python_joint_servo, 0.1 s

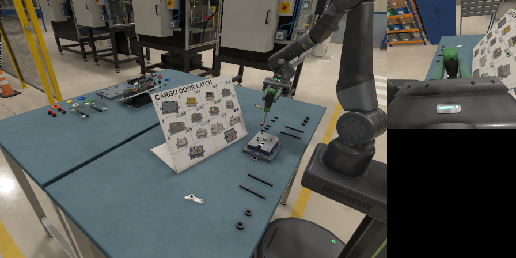R joints 22 30 100 61 100 -137, 383 40 213, -8 96 -26, 100 9 1, 33. Torso joints 487. Base. Camera 141 887 553, 51 -69 -52, -80 -60 2
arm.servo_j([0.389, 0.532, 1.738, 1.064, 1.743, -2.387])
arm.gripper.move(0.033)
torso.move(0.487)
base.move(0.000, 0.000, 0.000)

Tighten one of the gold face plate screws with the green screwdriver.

arm.servo_j([0.410, 0.508, 1.782, 1.088, 1.675, -2.371])
arm.gripper.move(0.000)
torso.move(0.486)
